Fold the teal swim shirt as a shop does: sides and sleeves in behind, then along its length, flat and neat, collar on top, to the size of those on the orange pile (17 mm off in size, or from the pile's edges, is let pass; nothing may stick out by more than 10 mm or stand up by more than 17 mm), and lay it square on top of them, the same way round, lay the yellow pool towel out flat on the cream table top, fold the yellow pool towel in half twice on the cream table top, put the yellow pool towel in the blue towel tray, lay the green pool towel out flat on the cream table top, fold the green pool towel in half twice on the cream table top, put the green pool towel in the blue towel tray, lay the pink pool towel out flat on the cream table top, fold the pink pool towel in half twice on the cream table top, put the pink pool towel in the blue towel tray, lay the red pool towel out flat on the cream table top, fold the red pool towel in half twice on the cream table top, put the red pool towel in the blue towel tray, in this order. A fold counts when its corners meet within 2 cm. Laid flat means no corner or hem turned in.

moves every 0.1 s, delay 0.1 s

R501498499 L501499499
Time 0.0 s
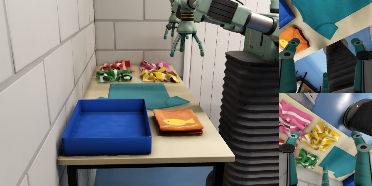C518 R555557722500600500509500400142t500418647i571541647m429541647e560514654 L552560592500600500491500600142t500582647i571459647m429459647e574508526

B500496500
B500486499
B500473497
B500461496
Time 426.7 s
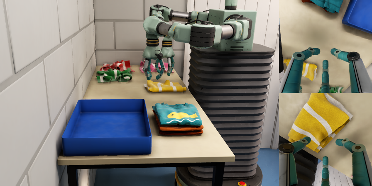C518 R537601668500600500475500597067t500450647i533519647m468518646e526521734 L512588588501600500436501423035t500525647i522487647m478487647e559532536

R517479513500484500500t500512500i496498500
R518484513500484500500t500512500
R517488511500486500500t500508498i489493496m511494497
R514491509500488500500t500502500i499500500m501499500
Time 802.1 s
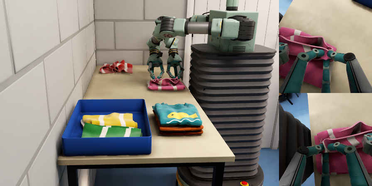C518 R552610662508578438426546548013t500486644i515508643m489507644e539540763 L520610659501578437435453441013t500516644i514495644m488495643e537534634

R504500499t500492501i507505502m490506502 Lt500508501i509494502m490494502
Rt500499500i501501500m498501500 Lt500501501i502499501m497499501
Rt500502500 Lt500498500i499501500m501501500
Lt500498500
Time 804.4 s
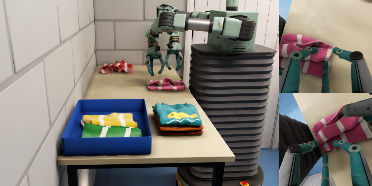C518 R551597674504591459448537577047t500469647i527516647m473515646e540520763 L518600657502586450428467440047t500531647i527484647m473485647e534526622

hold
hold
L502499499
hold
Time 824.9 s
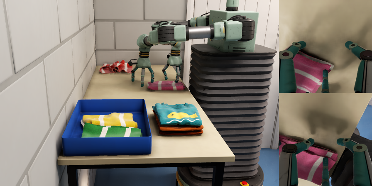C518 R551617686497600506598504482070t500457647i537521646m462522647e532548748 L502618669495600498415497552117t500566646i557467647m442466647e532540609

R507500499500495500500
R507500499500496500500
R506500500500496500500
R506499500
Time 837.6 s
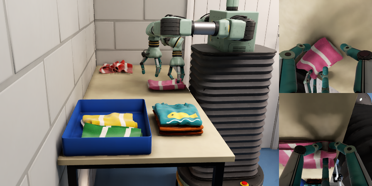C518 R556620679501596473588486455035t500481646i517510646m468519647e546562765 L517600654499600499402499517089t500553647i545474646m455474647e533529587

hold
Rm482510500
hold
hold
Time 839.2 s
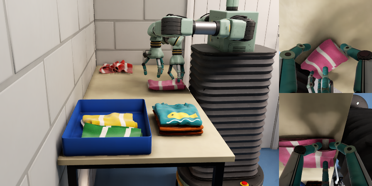C518 R555617679502598479588488455050t500480647i517510646m448530647e541559760 L520600649500600497402500521089t500553647i545474646m455474647e534528583

R498488501507498500500 L516500479497504499500
R497488501506498500500 L516500480497504499500
L512500485
L508499491499502500500
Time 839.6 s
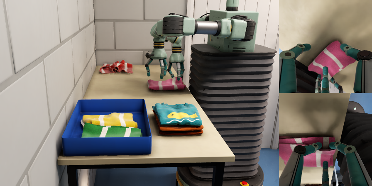C518 R555613680503599486589491456050t500480647i517510646m448530647e537555756 L524600642501600494403502525089t500553647i545474646m455474647e535527578

R501497500
hold
L501499500
hold
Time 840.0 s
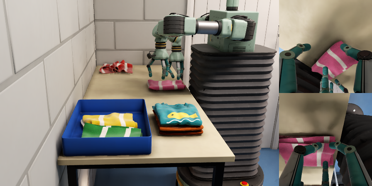C518 R554612680503599488589492456050t500480647i517510646m448530647e537554755 L526600640501600493404502527089t500553647i545474646m455474647e536527576

hold
R498495503502499500500t500495500i506503500m508495500 L507499493499502500500t500501500i502499500m498499500
R495491506504497501500t500480500i518510500m517490500 L512500487498503500500t500510500i509495500m491495500
R492489510505496501500t500478500i519511500m514492500 L517501482497505499500t500513500i512493500m488494500
R491489512505495501500 L519502481497505499500
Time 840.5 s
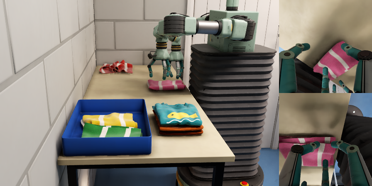C518 R553611682503599490590493457057t500469647i526515647m458524647e536552755 L528601638501600492404503529099t500558647i550471646m450471647e536526575

R490490515505495501500 L520504481497505499500i505497500
R489491517504495501500 L520505482497505499500
R488492519504494501500 L520507483497505499500
R488493519504494501500 L520508484497505499500
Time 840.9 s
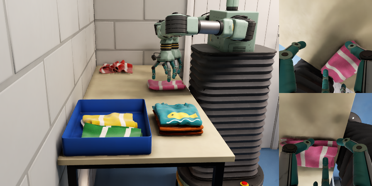C518 R550608686502600495592496462069t500457647i537521646m463521647e536547757 L534602632501599488406505534116t500566647i557467646m443468647e538526572

R488494520503494501500 L519508486497505499500
R488494519503494501500 L519508487497504499500
R488495519502494501500 L517508489497504499500
R489496517502495501500 L515507490498503499500
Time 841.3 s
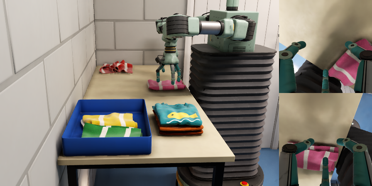C518 R545606693501600499595498468070t500457647i537521646m463521647e539543762 L539605627501599485408507538116t500566647i557467646m443468647e539527569

R491497515501495501500 L513506492498503499500
R493498513501496501500 L511505493
R496498509 L508503495499502500500
hold
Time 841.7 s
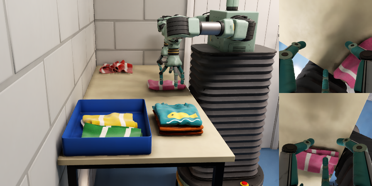C518 R542606698501600500596499473070t500457647i537521646m463521647e542540767 L543607625502599483409509541116t500566647i557467646m443468647e539528568

hold
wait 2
R502499498500499501500t500492500i507504500m493504500 L501499500500498500500
R505499497501499501500t500483500i514509500m486508500 L501498501501496501500
R507499496502498501500t500478500i519511500m481511500 L501498502501494502500
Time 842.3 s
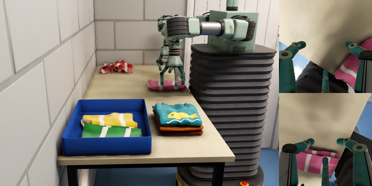C518 R542606699500600500597500474072t500456647i538522646m462522647e543540768 L544608624502598483409509541116t500566647i557467646m443468647e539528568

R509498495502497501500 L502498503502493502500
R510498493503496501500 L502498504502492502500
R511499493503496501500 L503497505502490502500
R512499492503496501500 L503497506502489502500
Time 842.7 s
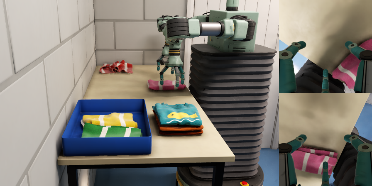C518 R544605697499600502597501477113t500435647i556532647m444532647e541539766 L544607625501599484407506535116t500566647i557467646m443468647e539529568

R512499491503496501500 L504498507502488503500
R511499490502496501500 L504498508502487503500
R510499489502496501500 L505498509503487503500
R508499488501496501500 L505498510503486502500
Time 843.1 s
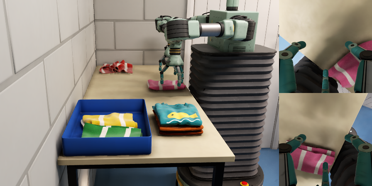C518 R547606695498600505598503481115t500434647i556533647m444532647e537539760 L545607628500599487403503523116t500566647i557467646m443468647e539531568

R506499487501496501500 L506499511503486502500
R505500485500496500500 L506499511503485502500
R505502485500496500500 L507499512503485502500
R504503484500497500500 L508500514503485502500
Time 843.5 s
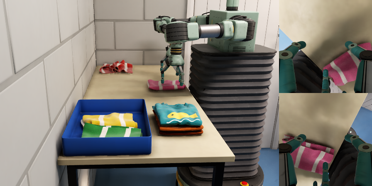C518 R549606691497600506599504486115t500434647i556533647m443532647e534540754 L546607631500599490400500508116t500566647i557467646m443468647e538534569

R504504484500497500500 L510503515504484501500
R503505485500497500500 L511505517504484501500
R503506486 L512508517504484501500
R502506489500498500500 L511510516503486501500
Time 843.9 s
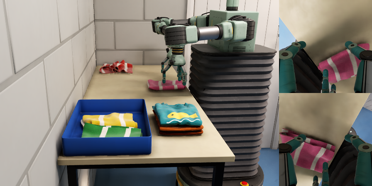C518 R550607686497600506599504489115t500434647i556533647m443532647e531541748 L548608636500600493400499490116t500566647i557467646m443468647e537538572

R502506491 L510511514502488501500
R502506494 L507512509502492501500
R502506495 L505512506501495500500
R502506496 L503513503
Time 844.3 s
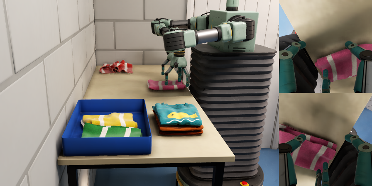C518 R550609683497600506600504491115t500434647i556533647m443532647e530543745 L551611641499600496403498476116t500566647i557467646m443468647e537544575

R501505497 L502513501
L502510500
hold
R501500500
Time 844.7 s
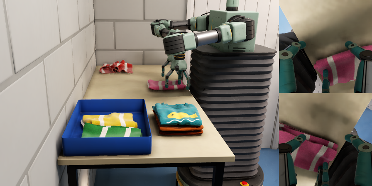C518 R550611682497600506600504491115t500434647i556533647m443532647e530545744 L552616641500600496403499474116t500566647i557467646m443468647e537548576

hold
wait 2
L501500500
L501503500
L501506500
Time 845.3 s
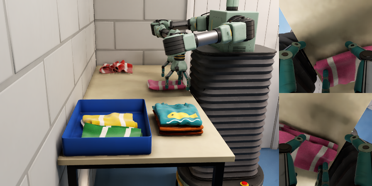C518 R550612682497600506600504491115t500434647i556533647m443532647e530545744 L552616641500600497403499474116t500566647i557467646m443468647e537548576

L501507499
L501507499m500499500
L500506499
hold
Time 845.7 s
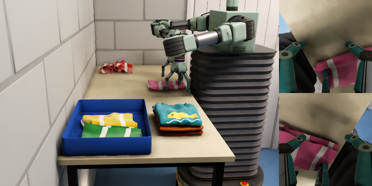C518 R550612682497600506600504491115t500434647i556533647m443532647e530545744 L552618641500600497403499475116t500566647i557467646m443467646e537550576

L501502500
hold
hold
R501500499
R501502499
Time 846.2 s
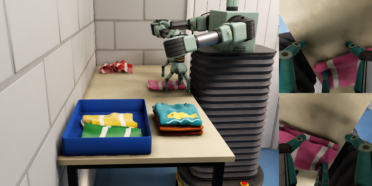C518 R550612682497600506600504491115t500434647i556533647m443532647e530545744 L552619641500600498403499474116t500566647i557467646m443467646e538551575

R502504498
R502505498 Lm500500501
R502505499
R501505499
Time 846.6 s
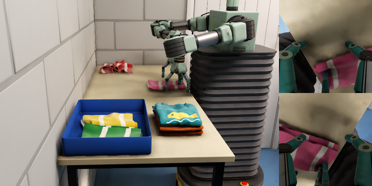C518 R551613682497600506600504491115t500434647i556533647m443532647e530546743 L552619641500600498403499474116t500566647i557467646m443467646e538551575

R501506500
R501507501
R502507503
R502506505
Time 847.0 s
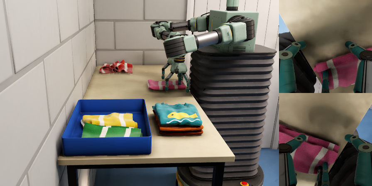C518 R551615682497600506600504491115t500434647i556533647m443532647e530548743 L552619641500600498403499474116t500566647i557467646m443467647e538551575

R501504507
R501502509
R501500510m500501500 Lm499501500
R501500511m501500500
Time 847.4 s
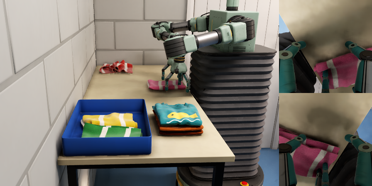C518 R551617684497600506600504491116t500434647i556533647m441533647e531549745 L552619641500600498403499474116t500566647i557467646m443467647e538551575

R501500512m503500500
R500500512
R500499512m505499500
R500499512e505494512 Lm500500501
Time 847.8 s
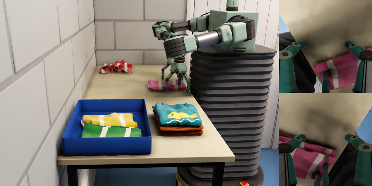C518 R551617687497600506600504491117t500434647i556533647m440534646e533548750 L552619641500600498403499475116t500566647i557467646m442467646e538551575

R501499511m505499501
R501500511m504499501 Lm501500501
R501500510m504499501
R501500510
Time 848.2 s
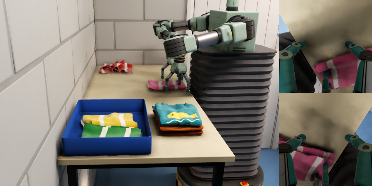C518 R551617691497600506600504491116t500434647i556533647m442534646e534547753 L552619641500600498403499475117t500566647i557467646m442467647e538551575

R501499509m504499501
R501499509
R501499508
R501500507m505498501
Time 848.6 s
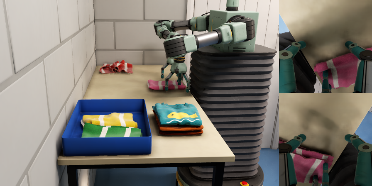C518 R551617694497600506600504491116t500434647i556533647m442534646e536546757 L552619641500600498403499474116t500566647i557467646m442467647e538551575

R501500506
R501500505 Lm501501500
hold
hold
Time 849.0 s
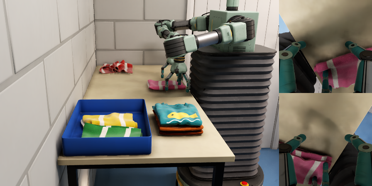C518 R551617696497600506600504491115t500434647i556533647m443533647e537546759 L552619641500600498403499474116t500566647i557467646m442467647e538551575

R500499500 Lm502501501
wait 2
R501496500t500508500i492496500m508495500 L501497499t500492500i492504500m508505500
R501492500t500512500i489494500m510494500 L501492499t500488500i489506500m511506500
R500487500m509494500 L501486499i490506500m511506500
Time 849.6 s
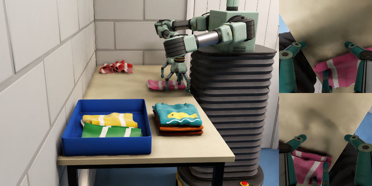C518 R551617696497600506600504491108t500438647i553531647m446531647e538546759 L552619641500600498403499475111t500562647i554469646m444468646e538550575

R499484500t500507500i496497500m504497500 L501481499t500493500i495503500m506503500
R499483499t500496500i496497500m504497500 L501477500t500499500i499501500
R498484499t500509500i480489498m519489498 L500476501t500498500i488507499m512507499
R497485498500498500500t500500499i499500500m501499500 L497476503t500504500i499501500m502501500
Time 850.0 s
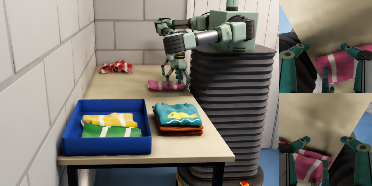C518 R550613696497600506600504491092t500444647i545526646m454526647e537543760 L552613641500600497403499474093t500554647i547473646m452472646e537547576

R495487498499497500500t500502500i499500500m501500500 L493476505t500501500i498501500m502501500
R494488497498495499500i510506501m491505501 L489477508501499500500t500499500i505497501m496498501
R492490496498494499500i506503500m495503500 L486478510i503498500
R492492496497493498500 L485481511
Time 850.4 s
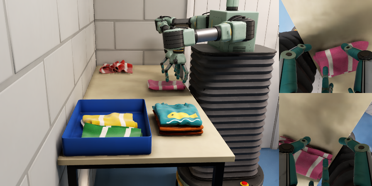C518 R548609696497600505600503495086t500447647i543525647m457525647e537540760 L549606643500600497403499474089t500554647i544474647m455474647e536542577

R491493496497493498500 L483483512501500501500
R492495496497493498500 L485486511501500500500
R493497497498494499500 L487489510
R496498497 L492493506501500500500
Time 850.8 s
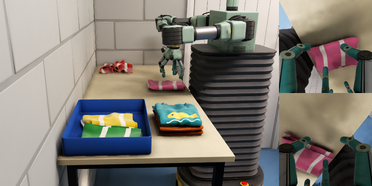C518 R545607694499600501600501502090t500447647i546526647m454526647e538538762 L544601647500600498404499474090t500553647i546474646m454474647e535538579

L496496503
R500498498500499500500
R501499499
hold
R501499500
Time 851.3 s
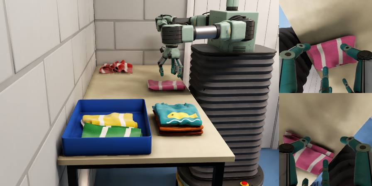C518 R545607694499600501600501505090t500447647i546526647m454526647e538538762 L542600648500600498404499474090t500553647i546474646m454474647e535537580

Rt500496500i504502500m496502500 L501499499t500504500i504498500m497498500
R501499501t500487500i511507500m488507500 L502499496t500513500i511494500m489494500
R502499502 L503499493i511494500
R502499504501501501500 L503499489
R503499505502502501500 L504499486
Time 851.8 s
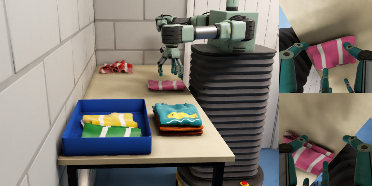C518 R545607694499600501600501505110t500437647i554531647m446531647e539538763 L543600648500600498403499474109t500563647i554469647m446469647e535537579

R503500506502502501500 L505500484
R503500507502502501500i501500500 L506501483
R503501508502502501500 L506502482499500500500m500499500
R503501508502502501500 L506502482
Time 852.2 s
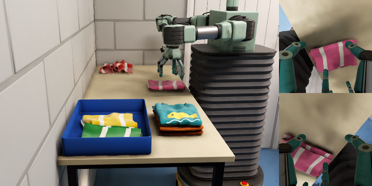C518 R545607696499600502600501503116t500434647i557533647m443533647e539538764 L544600643499600499404499474115t500566647i557467646m443468647e536537575

R504502508502503501500 L507502481
R504502508502503501500 L507503481499500501500
R505503507502502501500 L508504481
R505504507502502501500 L509505482
